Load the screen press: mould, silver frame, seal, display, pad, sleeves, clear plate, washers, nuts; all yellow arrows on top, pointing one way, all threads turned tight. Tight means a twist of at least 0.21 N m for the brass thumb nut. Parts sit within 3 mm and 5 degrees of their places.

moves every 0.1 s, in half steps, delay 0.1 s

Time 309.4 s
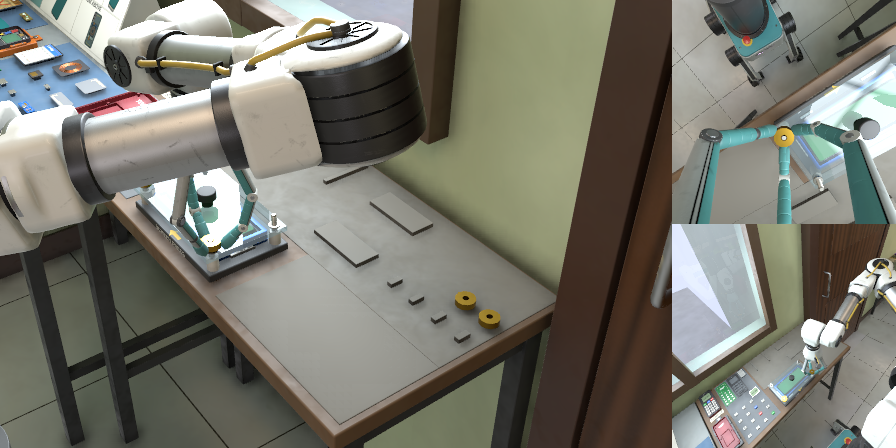C536 R460678493500600500565500576022t500483698i514509699m484509699e504581416

R496498501500662500500e499492499
R496496501500662500500
R496496501500662500500
R499496501501646499500t500506499i491495497m509494497e497490497
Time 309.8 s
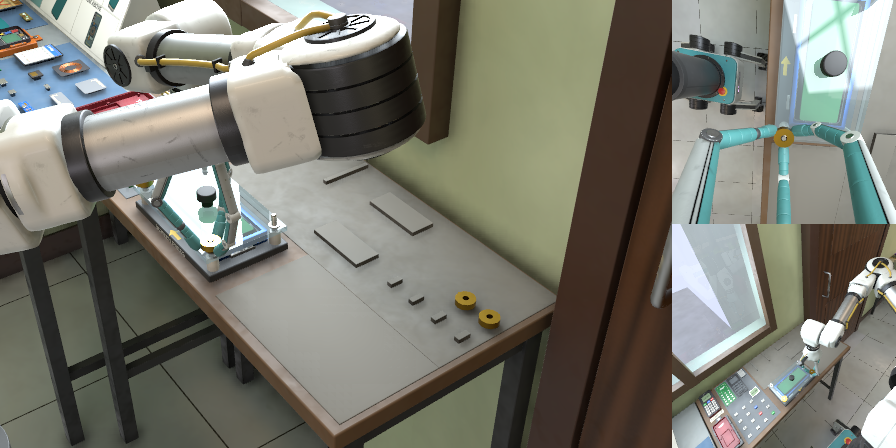C536 R460678493500600500600500497022t500483698i514510699m484509699e503580417

R499498501501564499500t500502500i497498499m503498499
R497498500500468500500t500499500i501500500m499500500
R497498500500392500500i501501500m499500500e503510492
R497498500500356500500t500498500i502501500m499501500
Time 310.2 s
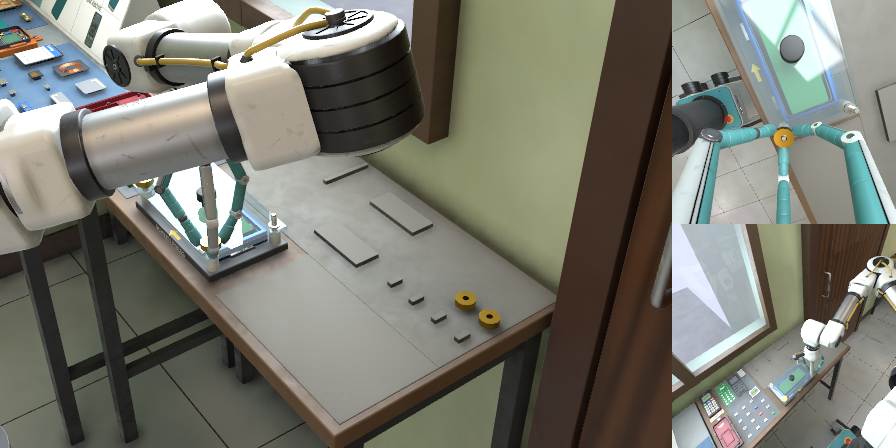C536 R460678493500600500599500489025t500481699i515511700m482509699e503580416

R497498500500344500500t500498500i502500500m498502500e503510492
R497498500499340499500t500497500i502501500
R499498501499338499500i503501500m498501500
R499498501499336499500t500498500i503501500m499501500e503508494
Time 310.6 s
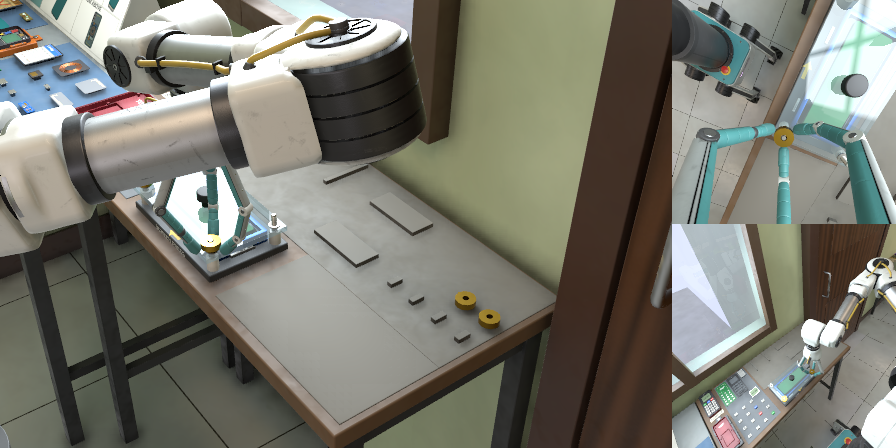C536 R460678493501600500573499569031t500478699i518512700m480511699e504581416

R497498500500336500500m499501500
R499498499500338500500t500499501i502500500
R497498500499338499500e501508496
R497498500499338499500
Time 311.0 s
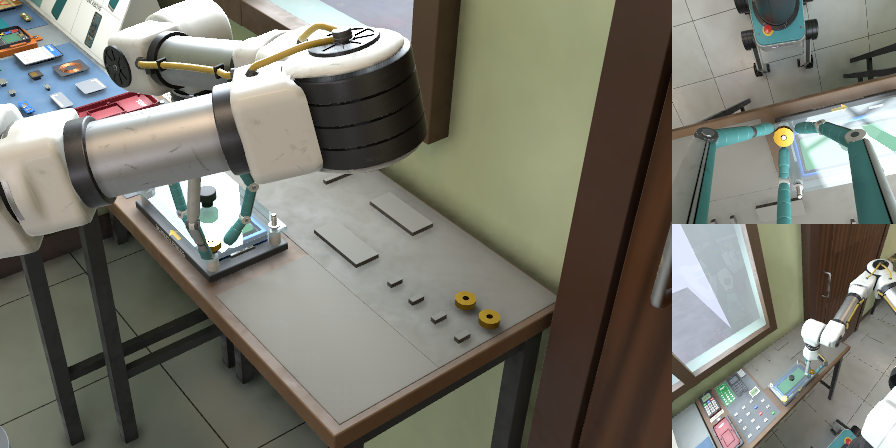C536 R460678493500600501491500600034t500477700i520512700m479512700e504583415

R496498501499338499500
R497498500499338499500e501508496
R499498501499338499500
R499498501499336499500e501506496
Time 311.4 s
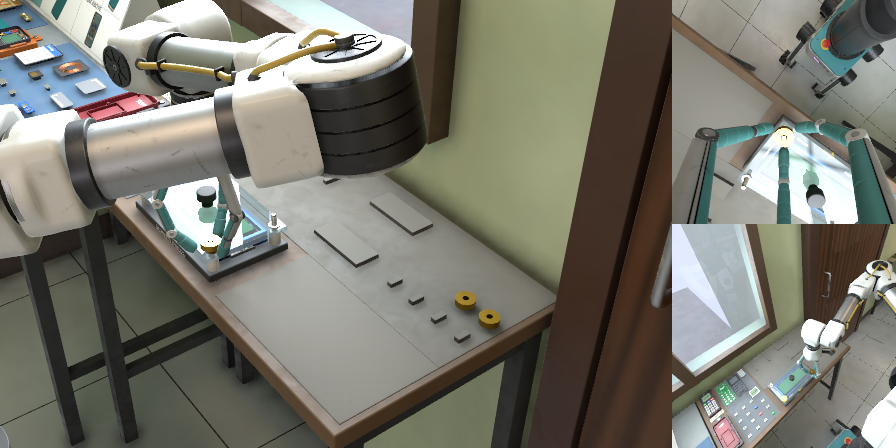C536 R460678493501600500417500556034t500477700i521512700m479512700e504584416

R497498500500336500500
R497498500500336500500t500499500e501506490
R497498500499338499500
R497498500499338499500
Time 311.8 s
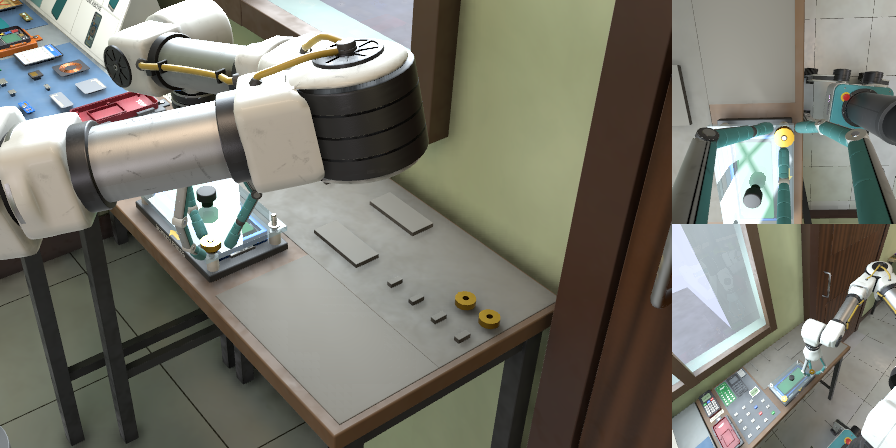C536 R460678493500600500405500469035t500476700i521512700m479512700e504584415

R497498500499338499500e501508496
R499498501500338500500
R499498501500338500500
R497498503500338500500t500504500i497498500m503499500e500506497
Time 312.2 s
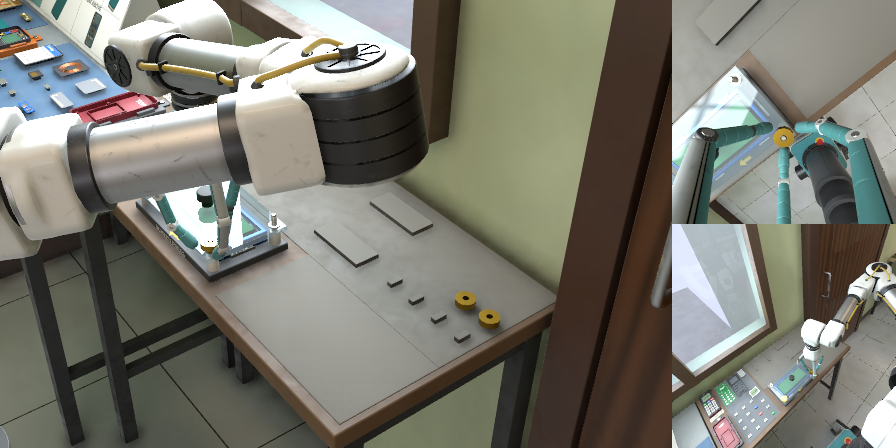C536 R460678493500600500464500407035t500476700i521512700m479512700e505586415

R497498500499338499500t500506500i495497500m504498500
R497498500499346499500t500506500m504497500
R497498500500386500500t500506500i495497500m504497500
R497498500500434500500t500501500i495497500m505498500
